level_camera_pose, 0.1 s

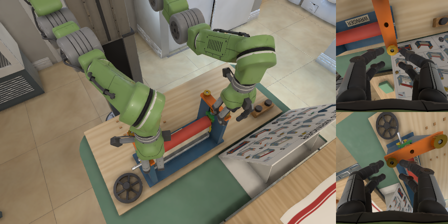R -58 561 216, 0 100 0, -15 0 99, 33, tips 18 -25 147, 18 24 147, -18 24 146, -18 -24 147. L 185 560 352, 0 100 0, 96 0 29, 34, tips 18 25 147, 18 -25 147, -18 -25 147, -18 24 147. Base. Camera 800, -2 83 55, 100 3 0
R485640304500600500485500599033t500500500i500500500m500500500r500500500 L546640338500600500596500529034t500500500i500500500m500500500r500500500 B500500500

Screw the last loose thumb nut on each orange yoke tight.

R484640306500600500439500579033t500499500 L548640339500600500570500571034i500499500
